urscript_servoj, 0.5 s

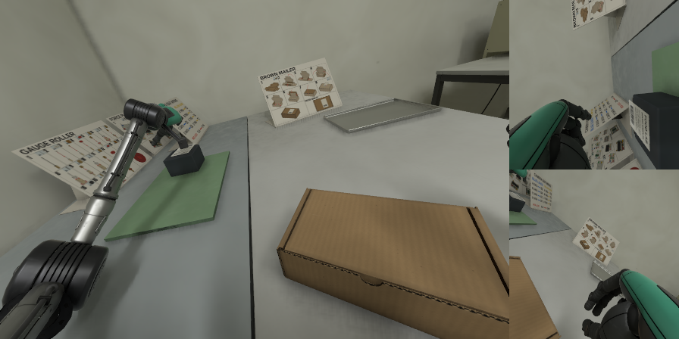R joints 92 55 -30 130 67 -76 32, 572 -115 903, 36 22 -91, 78 46 42, 11, tips 15 34 124, 23 60 125, 6 60 126, -10 40 66, -21 39 59. L joints 88 54 -19 77 13 -64 -24, 727 626 911, 18 84 -51, -97 8 -23, 72, tips 15 12 123, 15 -105 124, 6 -43 74, -10 -40 66, -21 -39 60. Torso joints 19. Base. Head 29 3. Camera 306 44 1032, 74 48 -47, 42 -88 -23
servoj([1.6093, 0.9570, -0.5321, 2.2664, 1.1610, -1.3273, 0.5599]) # right
rq_move(227) # right
set_thumb([0.015, 0.034, 0.124]) # right
set_index([0.023, 0.060, 0.125]) # right
set_middle([0.006, 0.060, 0.126]) # right
set_ring([-0.010, 0.040, 0.066]) # right
set_little([-0.021, 0.039, 0.059]) # right
servoj([1.5338, 0.9505, -0.3276, 1.3401, 0.2260, -1.1230, -0.4202]) # left
rq_move(64) # left
set_thumb([0.015, 0.012, 0.123]) # left
set_index([0.015, -0.105, 0.124]) # left
set_middle([0.006, -0.043, 0.074]) # left
set_ring([-0.010, -0.040, 0.066]) # left
set_little([-0.021, -0.039, 0.060]) # left
set_torso([0.019])
set_base([0.000, 0.000, 0.0000])
set_head([0.5052, 0.0466])

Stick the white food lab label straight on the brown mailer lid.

servoj([1.6085, 0.9569, -0.5325, 2.2651, 1.1608, -1.3263, 0.5589]) # right
rq_move(228) # right
set_index([0.024, 0.060, 0.126]) # right
servoj([1.5955, 0.9012, -0.4063, 1.2257, 0.1708, -1.0605, -0.5092]) # left
set_thumb([0.015, 0.013, 0.123]) # left
set_index([0.016, -0.106, 0.123]) # left
set_middle([0.006, -0.043, 0.075]) # left
set_base([0.000, 0.000, -0.0001])
set_head([0.5083, 0.0428])
